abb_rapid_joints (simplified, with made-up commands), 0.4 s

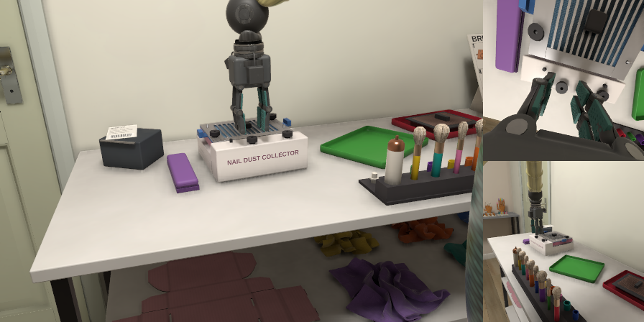R joints 137 2 35 100 -35 -48 65, 707 54 130, 0 -1 -100, -25 -97 0, 40. Torso joints 532. Base. Camera -53 512 387, 81 -46 -37, -50 -86 -4
MoveAbsJ [136.7,2.4,35.3,100.5,-34.8,-48.4,64.9], v10, fine, tool0;
g_MoveTo 40.4;
Set_torso [531.6];
Set_base [0.0,0.0,0.0];

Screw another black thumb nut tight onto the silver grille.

MoveAbsJ [136.6,2.5,35.3,100.5,-34.8,-48.4,64.5], v10, fine, tool0;
